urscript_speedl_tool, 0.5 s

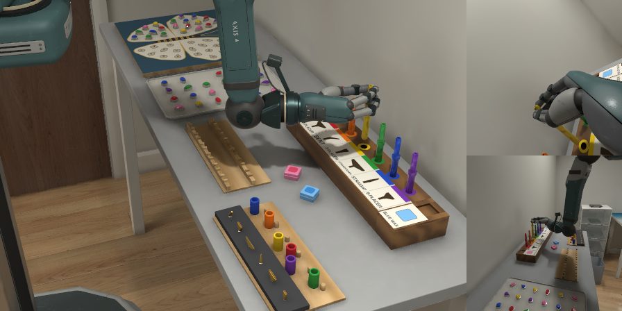R 253 574 1094, 83 -4 56, 56 0 -83, 5, tips 16 37 124, 22 56 125, 4 56 125. Base. Camera 747, 0 55 84, 100 1 0

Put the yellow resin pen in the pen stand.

speedl(in_tool([-0.058, 0.000, -0.001, 0.00, -0.03, 0.02]), a=5)
rq_move(255)
set_thumb([0.000, 0.000, 0.000])
set_index([0.000, 0.000, 0.000])
set_middle([0.000, 0.000, 0.000])
set_base([0.000, 0.000, 0.000])
